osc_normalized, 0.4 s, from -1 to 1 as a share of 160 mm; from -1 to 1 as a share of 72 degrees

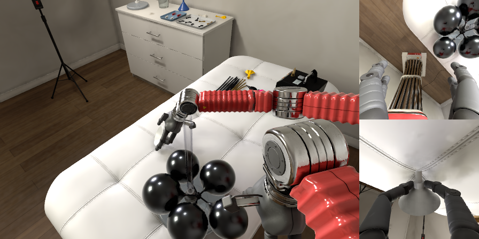R 688 -607 46, 49 -15 -86, 6 99 -14, 17, tips 18 -16 147, 18 17 147, -18 65 147, -18 -66 147. L 463 -90 293, 0 0 -100, 0 -100 0, 126, tips 18 74 147, 18 -74 147, -18 -74 147, -18 74 147. Camera 612 93 759, 0 -75 -67, -100 5 -5

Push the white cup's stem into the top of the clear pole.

[-0.047, 0.140, 0.472, 0.054, -0.075, 0.094, 0.96, 0.000, 0.000, 0.000, 0.000, 0.000, 0.000, 0.000, 0.000, 0.000, 0.000, 0.000, 0.000, 0.000, 0.000, 0.000, 0.000, 0.000, 0.000, -1.00, 0.000, 0.000, 0.000, 0.000, 0.000, 0.000, 0.000, 0.000, 0.000, 0.000, 0.000, 0.000]
